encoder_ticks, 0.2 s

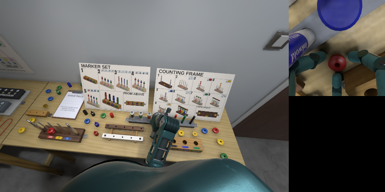R joints 62 3 121 28 -94 141, 285 -273 799, 0 -1 -100, -97 23 0, 45, tips 0 -31 152, 27 15 152, -27 15 152. Torso joints 618. Base. Head -35 52. Camera 92 -43 1506, 51 -35 -79, -57 -82 0
2749,2080,3426,2371,980,3654,45,0,-31,152,27,15,152,-27,15,152,618,0,0,2048,1651,2639

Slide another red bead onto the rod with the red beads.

2750,2075,3420,2370,991,3651,29,0,-20,152,19,11,152,-18,10,152,618,0,0,2048,1652,2639
